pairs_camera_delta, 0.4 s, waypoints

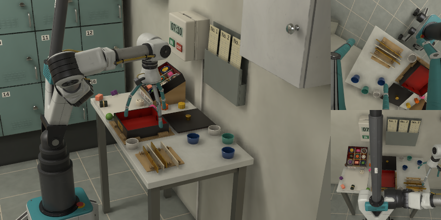R -59 21 1851, 0 90 43, -44 -39 81, 175, tips 0 -96 200, 83 48 200, -83 48 200. Base. Camera 1047, 0 -90 -43

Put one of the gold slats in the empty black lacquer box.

position x=-2 y=+35 z=+31 rotation rx=+0.0 ry=-19.8 rz=-9.8 | base forward=+0 left=+0 turn_left=+0.0
